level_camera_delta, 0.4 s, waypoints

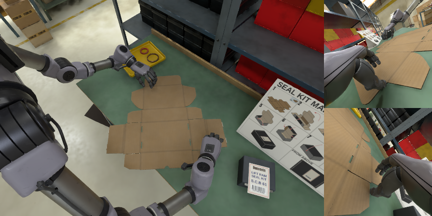R 168 815 284, 35 91 24, 17 -31 93, 50, tips 14 15 125, 23 79 126, 5 79 125, -14 80 122, -35 80 109. L -133 812 653, 29 89 -35, -79 43 44, 50, tips 15 -14 124, 23 -79 125, 5 -79 125, -14 -80 122, -35 -80 110. Base. Camera 841, -5 85 52, 100 6 0

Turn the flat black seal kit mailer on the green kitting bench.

R490501487500500500501t500500500i500500500m500500500r500500500 L517500507502500500500t500500500i500499501m500500500r500500500l500500500
